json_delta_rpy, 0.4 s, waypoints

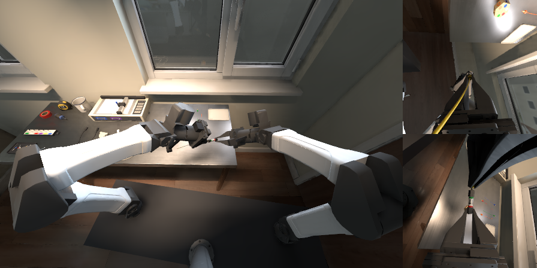R 365 -18 208, 22 74 -63, 79 24 56, 12. L 338 39 223, 42 -68 -60, 89 45 10, 8. Camera 26 10 716, 58 8 -81, 14 -99 0

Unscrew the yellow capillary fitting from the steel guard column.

{"right": {"position": {"x": -3.4, "y": 0.4, "z": -2.5}, "rotation": {"roll": 9.0, "pitch": -13.2, "yaw": -6.6}, "grip": 0.03}, "left": {"position": {"x": 0.1, "y": 2.1, "z": -0.5}, "rotation": {"roll": -20.3, "pitch": 42.5, "yaw": 7.4}, "grip": 0.00}}
